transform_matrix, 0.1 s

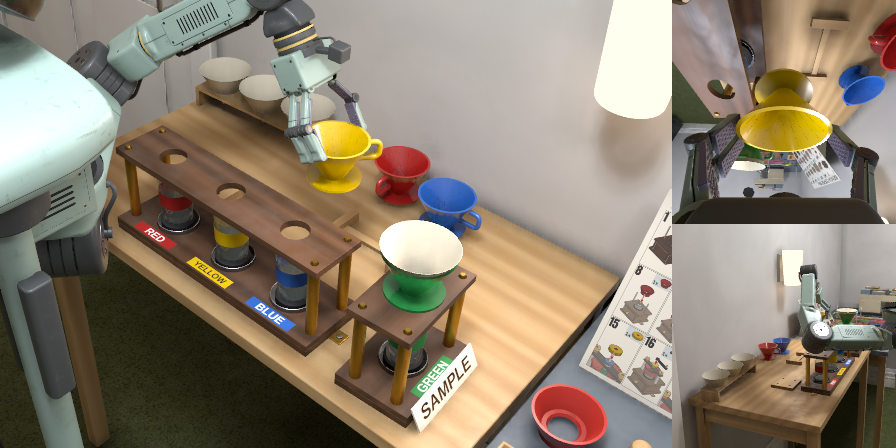R 616 -139 254, 3 -53 -85, 100 5 0, 101. Base. Camera -180 -765 906, 62 48 -62, 65 -76 6
matrix: -0.041 0.999 0.028 0.616 0.849 0.049 -0.526 -0.139 -0.527 0.002 -0.850 0.254; gripper: 0.101
base: 0.000 0.000 0.000

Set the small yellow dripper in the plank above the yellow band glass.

matrix: 0.107 0.992 -0.062 0.595 0.842 -0.124 -0.524 -0.119 -0.528 0.004 -0.849 0.262; gripper: 0.096
